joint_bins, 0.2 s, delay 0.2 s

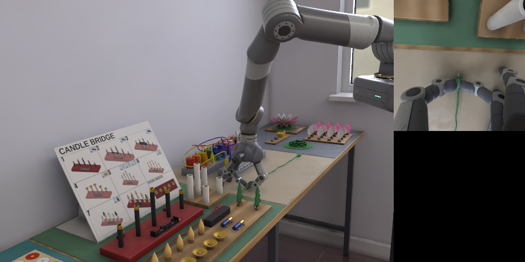R joints -9 74 -39 109 -79 -41 138, 485 -211 14, 3 -3 -100, 76 -64 5, 4, tips 0 -17 159, 30 95 176, 0 11 159, -30 94 176. Torso joints 918. Base. Camera 798 1182 570, -9 -97 -23, -99 10 -4

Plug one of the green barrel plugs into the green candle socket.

129 129 129 126 128 128 128 0 128 124 130 128 128 128 128 132 130 128 128 128 128 128 128 128
